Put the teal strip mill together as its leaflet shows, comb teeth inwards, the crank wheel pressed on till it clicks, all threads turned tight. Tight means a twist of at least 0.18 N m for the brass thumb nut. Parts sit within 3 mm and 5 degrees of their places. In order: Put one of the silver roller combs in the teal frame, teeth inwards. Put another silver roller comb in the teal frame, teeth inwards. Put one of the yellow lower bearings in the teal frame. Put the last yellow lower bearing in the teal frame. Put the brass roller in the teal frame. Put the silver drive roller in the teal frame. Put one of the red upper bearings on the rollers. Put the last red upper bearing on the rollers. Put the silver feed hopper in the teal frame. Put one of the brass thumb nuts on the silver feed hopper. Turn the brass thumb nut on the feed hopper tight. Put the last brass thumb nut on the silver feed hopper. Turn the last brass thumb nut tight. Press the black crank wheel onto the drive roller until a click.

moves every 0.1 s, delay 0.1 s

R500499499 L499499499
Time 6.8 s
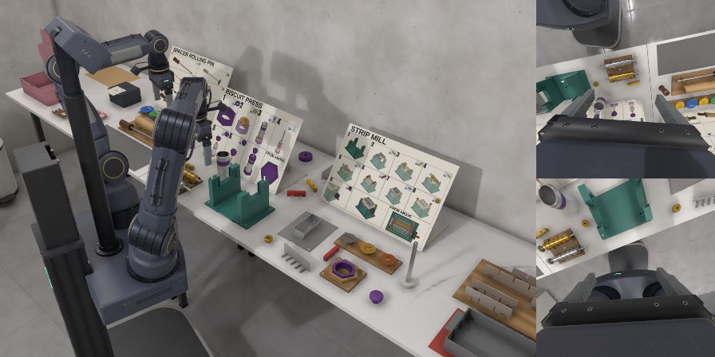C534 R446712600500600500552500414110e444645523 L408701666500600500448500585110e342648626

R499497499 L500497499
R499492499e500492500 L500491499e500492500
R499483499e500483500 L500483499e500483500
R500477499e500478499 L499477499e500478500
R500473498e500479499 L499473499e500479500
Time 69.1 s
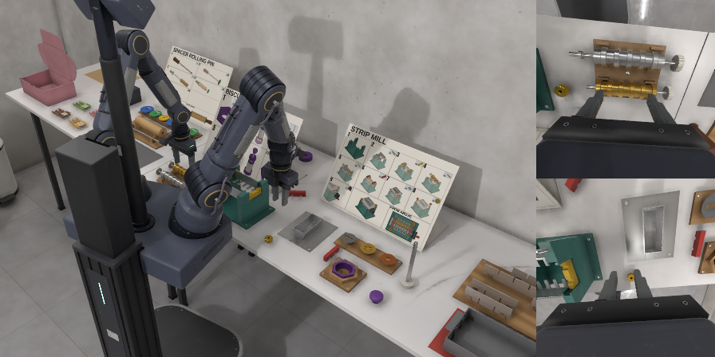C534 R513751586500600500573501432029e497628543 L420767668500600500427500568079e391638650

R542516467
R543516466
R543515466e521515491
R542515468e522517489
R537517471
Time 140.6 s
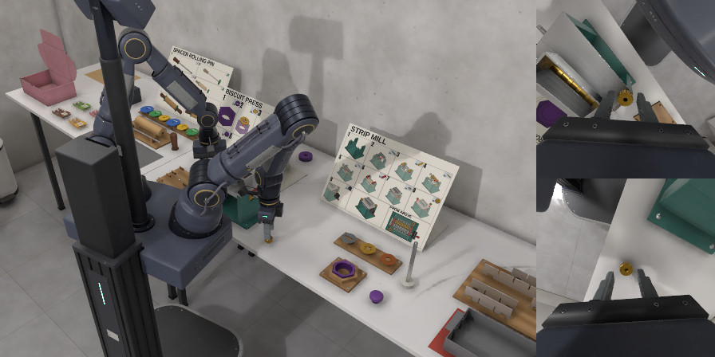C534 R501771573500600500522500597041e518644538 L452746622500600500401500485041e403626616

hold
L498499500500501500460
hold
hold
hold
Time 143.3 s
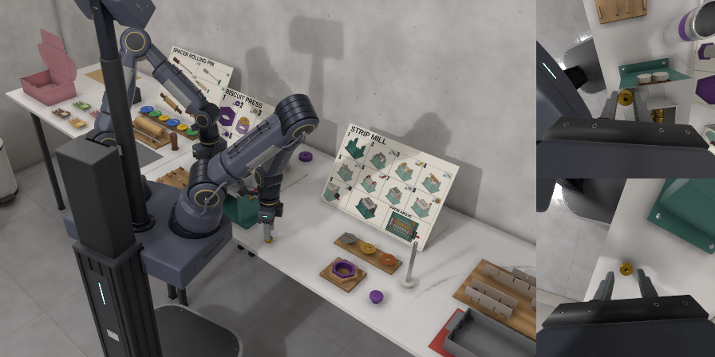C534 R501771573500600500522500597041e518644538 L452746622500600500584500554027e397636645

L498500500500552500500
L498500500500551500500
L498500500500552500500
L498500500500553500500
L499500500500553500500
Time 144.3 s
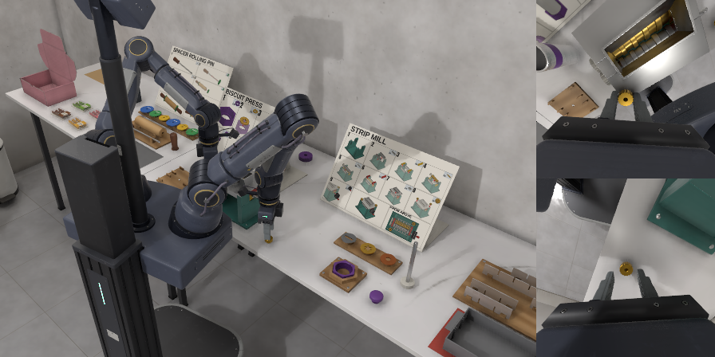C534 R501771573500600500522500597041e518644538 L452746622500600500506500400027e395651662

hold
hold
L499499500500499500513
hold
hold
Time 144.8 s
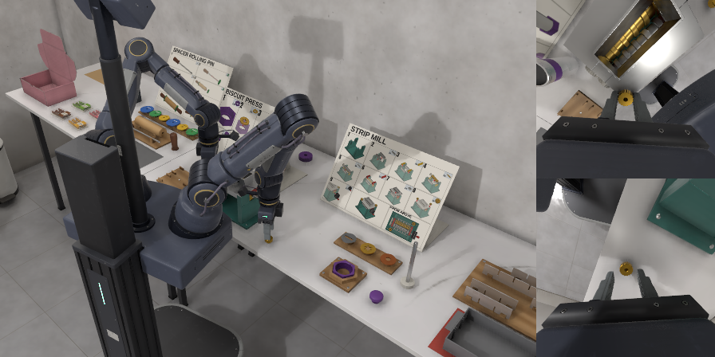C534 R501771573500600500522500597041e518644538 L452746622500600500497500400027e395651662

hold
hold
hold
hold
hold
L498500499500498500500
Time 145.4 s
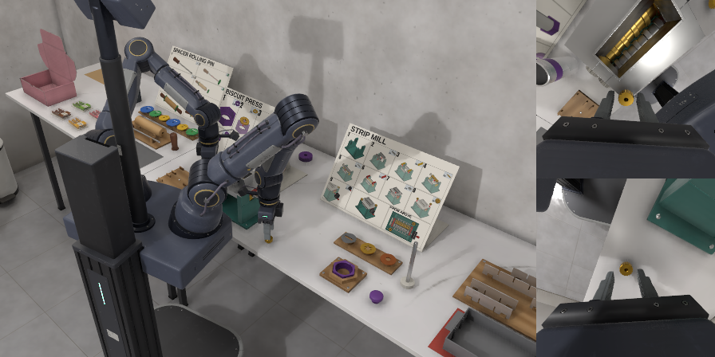C534 R501771573500600500522500597041e518644538 L452746623500600500497500400040e395651662

L498500499500489500500
L499500500500478500500
L499499500500464500500
L499499499500453500500
L499499499500448500500
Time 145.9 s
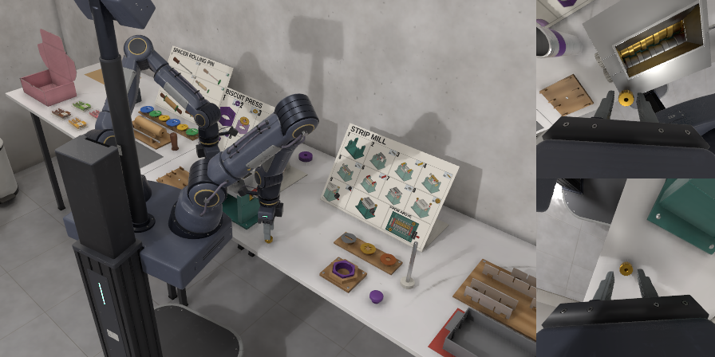C534 R501771573500600500522500597041e518644538 L452746623500600500539500408040e395648660

L499500500500448500500
L499500500500448500500
L498499500500448500500
L498499500500449500500
L498499499500448500500e502490487
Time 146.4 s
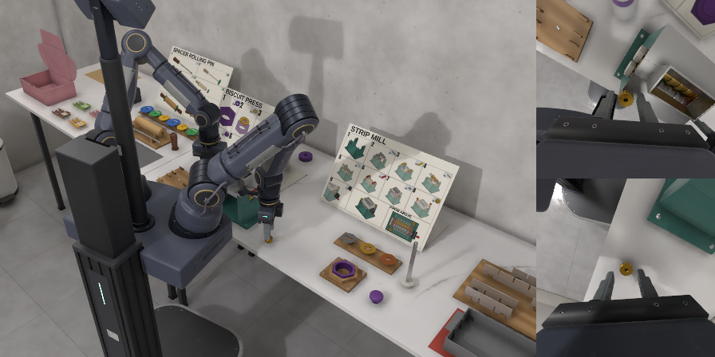C534 R501771573500600500522500597041e518644538 L452746623500600500599500484040e396641651

L499499499500448500500
L499500500500449500500
L499499500500449500500
L498499499500447500500
L498499499500448500500
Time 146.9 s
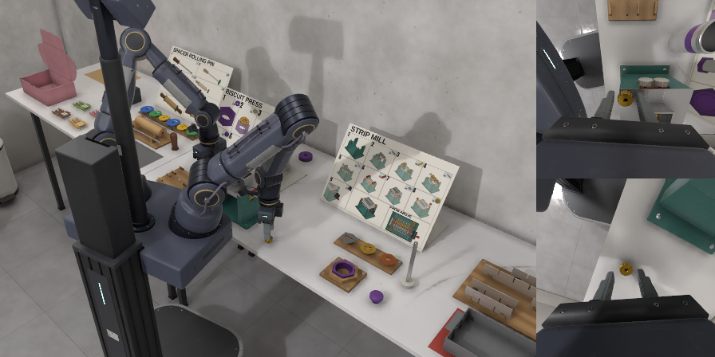C534 R501771573500600500522500597041e518644538 L452746623500600500567500574040e397635643

L499500500500448500500
L499500500500448500500
L499499499500449500500
L499499499500447500500
L498499500500449500500
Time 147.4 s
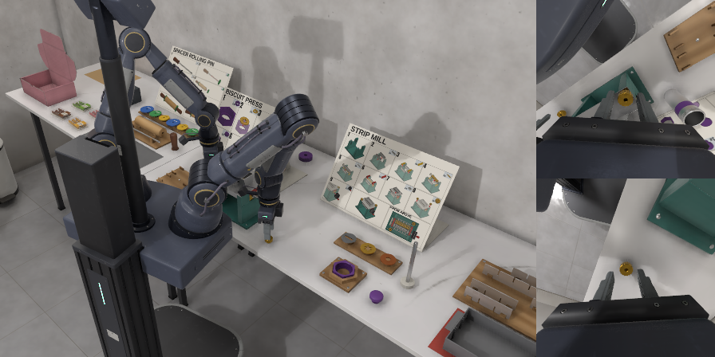C534 R501771573500600500522500597041e518644538 L452746622500600500475500597040e399630633

L499499500500448500500
L499500499500449500500
L499500499500448500500
L498500500500448500500
L498499500500448500500
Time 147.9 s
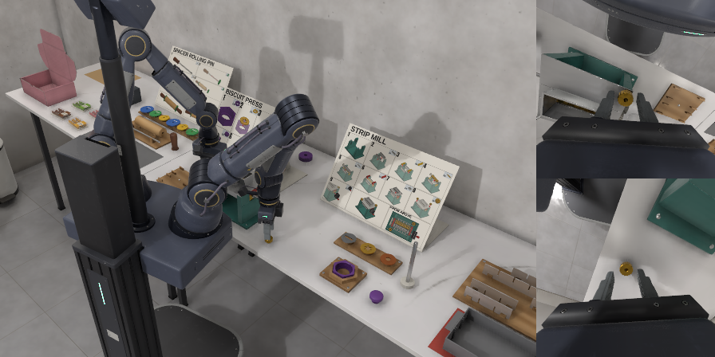C534 R501771573500600500522500597041e518644538 L452746622500600500405500531040e402627623

L499499499500452500500
L499499499500471500500
L499500500500490500500
hold
L499499500500500499460
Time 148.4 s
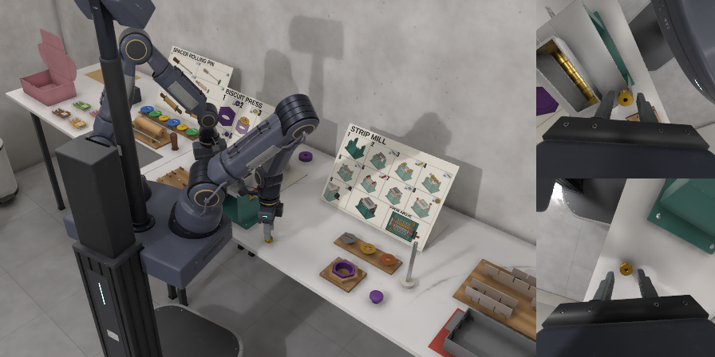C534 R501771573500600500522500597041e518644538 L452746622500600500403500475040e404626615

hold
hold
hold
hold
hold
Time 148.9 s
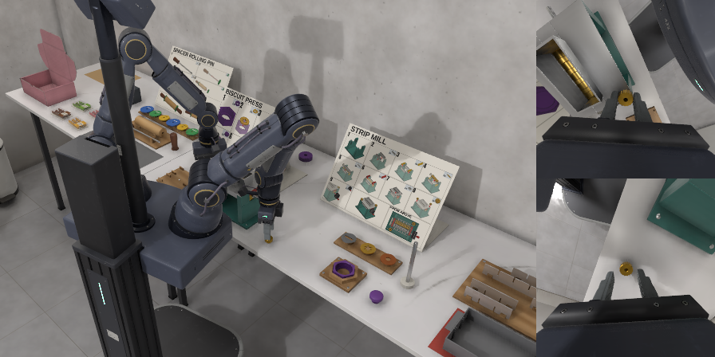C534 R501771573500600500522500597041e518644538 L452746622500600499403500475026e403626615

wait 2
L498500500500511500500e498501507
L498500500500524500500
L498500500501537500500
L498500500501547500500
L498500500500551500500
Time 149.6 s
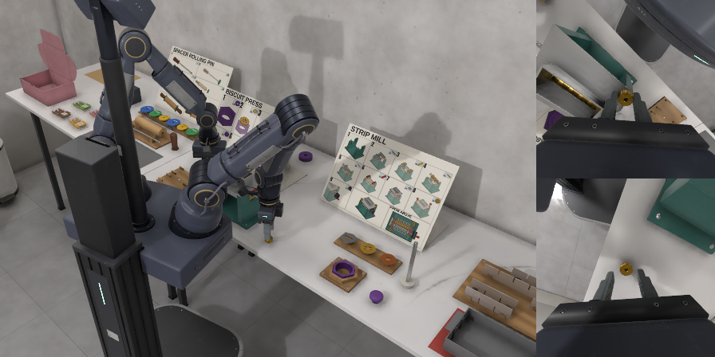C534 R501771573500600500522500597041e518644538 L452746622500600500402500518026e402627619

L498500500500552500500
L498500500500553500500
L498500500500553500500
L498500500500553500500
L498500500500552500500
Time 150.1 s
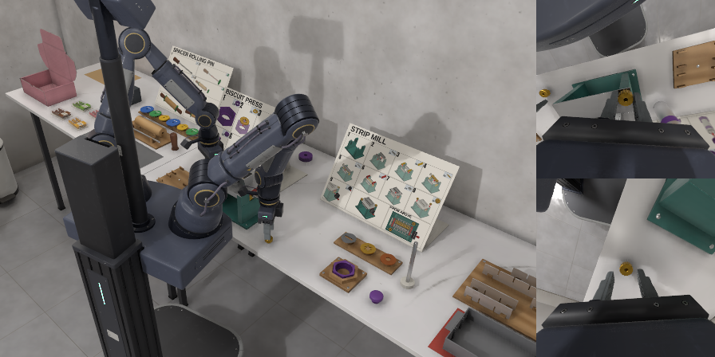C534 R501771573500600500522500597041e518644538 L452746622500600500461500592026e400629630

L498500500500552500500
L498500500500552500500
L498500500501552500500
L498500500501552500500
L498500500500551500500
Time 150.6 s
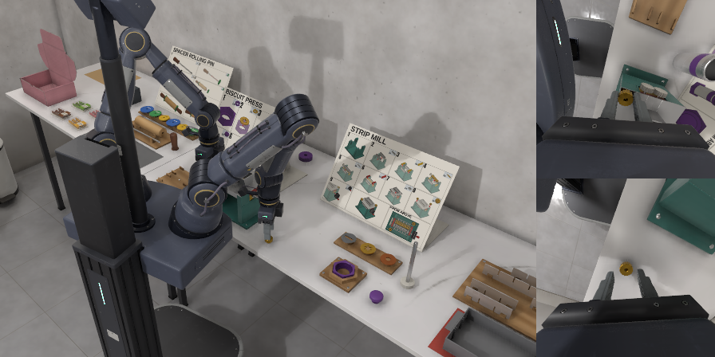C534 R501771573500600500522500597041e518644538 L452746622500600500557500582026e398633639

L498500500500552500500e497512520
L498500500500552500500
L498500500500553500500
L498500500500553500500
L498500500500551500500
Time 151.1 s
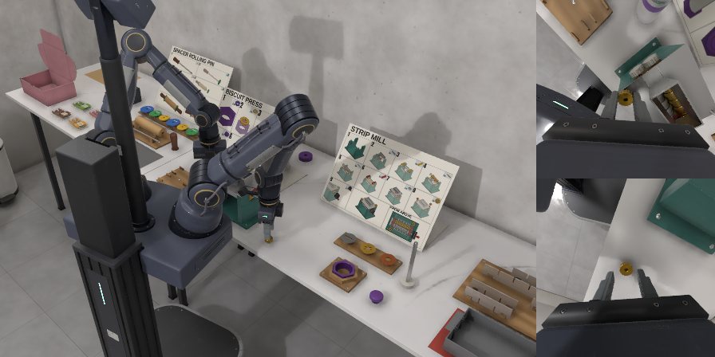C534 R501771573500600500522500597041e518644538 L452746622500600500600500497026e396639649

L498500500500553500500
L498500500500553500500
L498500500500551500500
L498500500500552500500
L498500500500553500500
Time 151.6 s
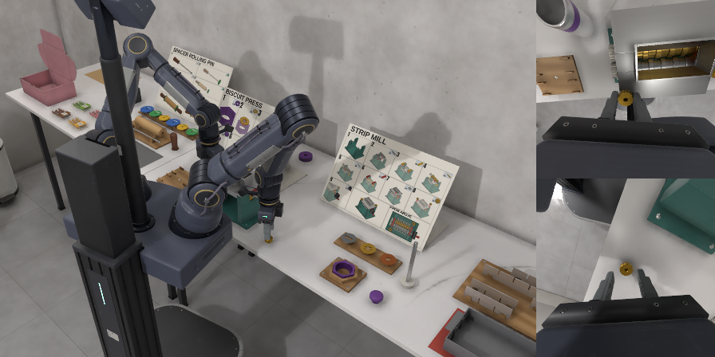C534 R501771573500600500522500597041e518644538 L452746622500600500552500415026e396646657

L498500500500549500500
L498500500500530500500
L498500500500510500500
hold
hold
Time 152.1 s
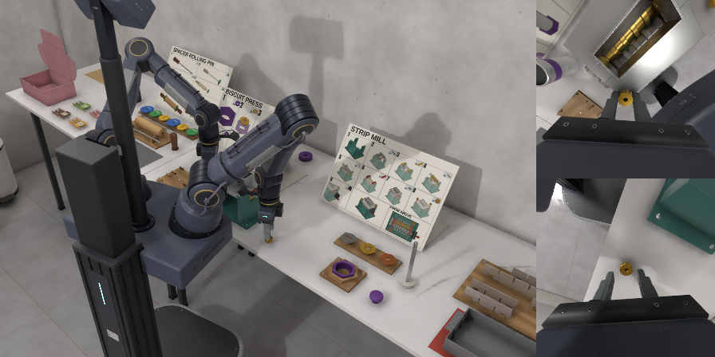C534 R501771573500600500522500597041e518644538 L452746622500600500497500400026e395651662

L498500500500499500514
hold
hold
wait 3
L499499499500498499500
L499499499500489499500
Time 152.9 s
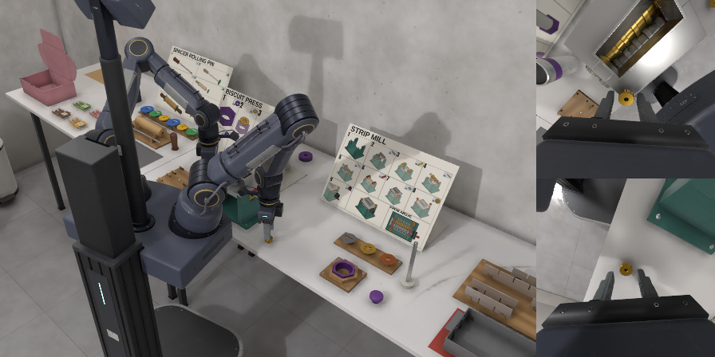C534 R501771573500600500522500597041e518644538 L452746623500600500498500400040e395651662

L499500500500477500500e501496497
L499500500500463500500
L499499499500453500500
L498499499500450500500
L499499500500448500500
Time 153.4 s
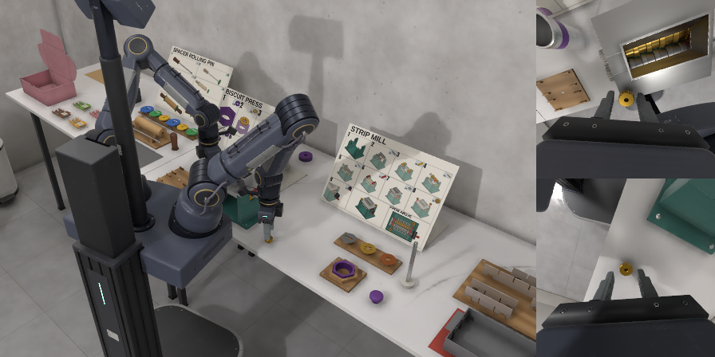C534 R501771573500600500522500597041e518644538 L452746623500600500549500413040e395647659

L499499500500447500500
L499499499500448500500
L498500499500448500500
L498500500500448500500
L499499500500447500500
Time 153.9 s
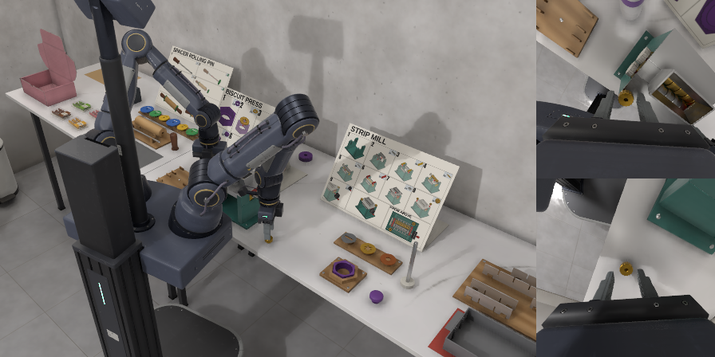C534 R501771573500600500522500597041e518644538 L452746622500600500600500493040e397640650

L499499500500448500500
L499499500500449500500e502492487
L498499499500448500500
L499499499500448500500
L499500499500449500500
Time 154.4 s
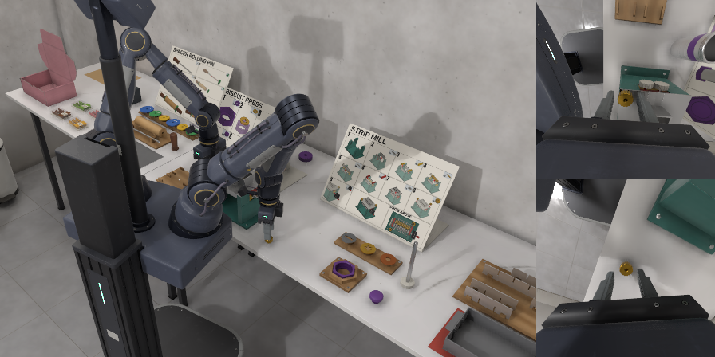C534 R501771573500600500522500597041e518644538 L452746623500600500559500581040e398634641

L499500500500448500500
L498499500500448500500
L499499499500449500500
L499499499500448500500
L499499500500447500500
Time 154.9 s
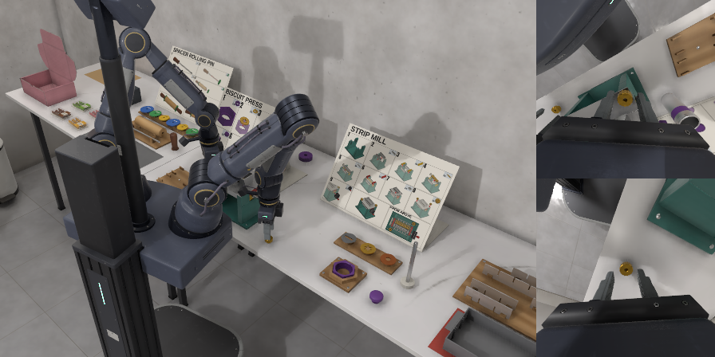C534 R501771573500600500522500597041e518644538 L452746622500600500466500594040e400630632

L498500500500447500500
L499500499500449500500
L499500499500448500500
L499499500501448500500
L499499500500452500500
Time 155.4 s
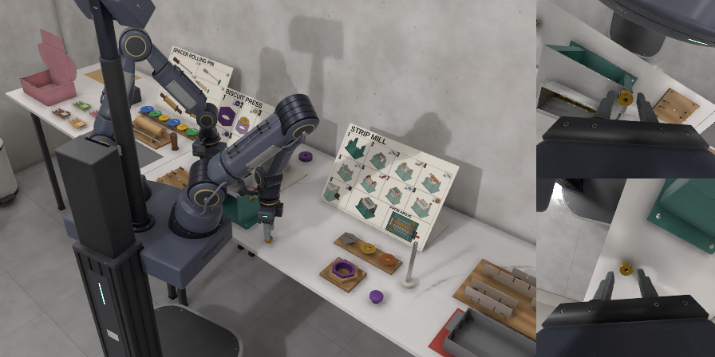C534 R501771573500600500522500597041e518644538 L452746622500600499402500521040e402627621

L499499499500470499500
L499500500500490500500
hold
L498499500500501500460
L498499499
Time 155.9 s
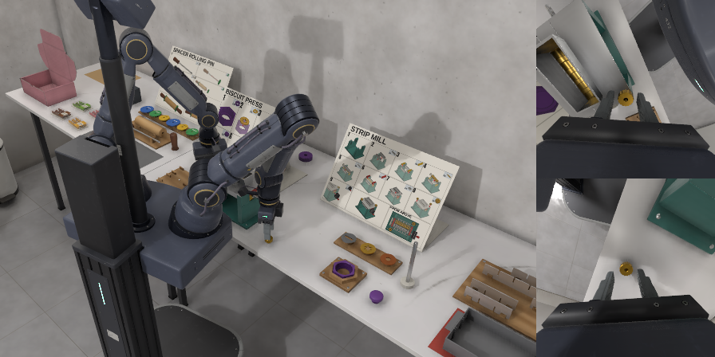C534 R501771573500600500522500597041e518644538 L452746623500600499403500474040e404626616

hold
hold
hold
hold
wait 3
L498500500500510500500
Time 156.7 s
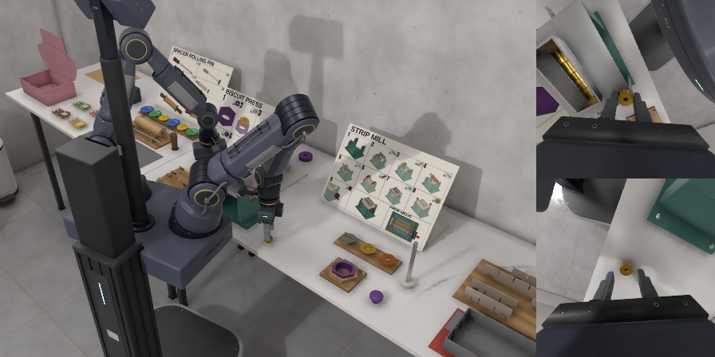C534 R501771573500600500522500597041e518644538 L452746622500600500403500475027e404626616

L498500500500523500500
L498500499500536500500e495503517
L498500499500546500500
L498500499500551500500
L498500499500551500500
